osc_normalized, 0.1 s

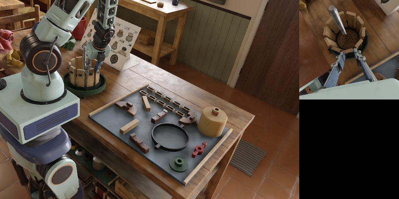R 406 189 164, 12 39 -91, 96 -29 0, 35. Base. Camera -375 -702 830, 69 45 -56, 63 -77 15

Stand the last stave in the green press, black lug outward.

[0.000, 0.000, -0.016, 0.000, 0.000, 0.000, 1.00, 0.000, 0.000, 0.000]
